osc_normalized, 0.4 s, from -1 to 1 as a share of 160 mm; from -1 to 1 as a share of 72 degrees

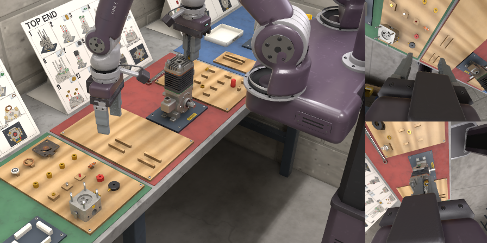R 421 -32 1064, 0 0 -100, -100 4 0, 14. L 422 318 1035, 0 0 -100, 34 -94 0, 68. Base. Camera -291 1036 1771, 46 -66 -59, -82 -58 2

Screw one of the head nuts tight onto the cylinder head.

[-0.021, 0.007, -0.001, 0.000, -0.006, -0.639, 1.00, 0.000, 0.000, 0.000, 0.000, 0.000, 0.000, -0.44, 0.000, 0.000, 0.000]
